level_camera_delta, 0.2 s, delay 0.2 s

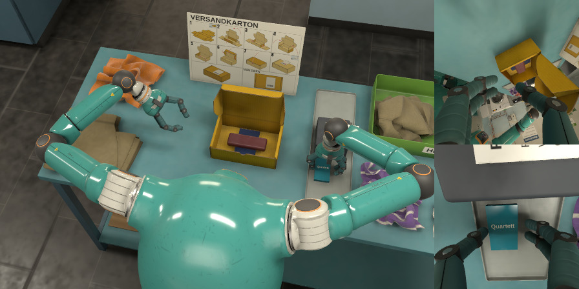R 300 1460 826, 0 100 0, 98 0 -18, 62, tips 0 -40 146, 12 38 146, -12 39 146. L -184 1319 942, 69 70 -16, 54 -36 76, 29, tips 0 24 145, 12 -23 146, -12 -23 146. Base. Camera 2287, -4 84 54, 100 5 0

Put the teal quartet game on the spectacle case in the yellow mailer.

R499509500500500500499t500500500i500500500m500501500 L500500500500500500499t500500500i500501500m500501500 B500500500
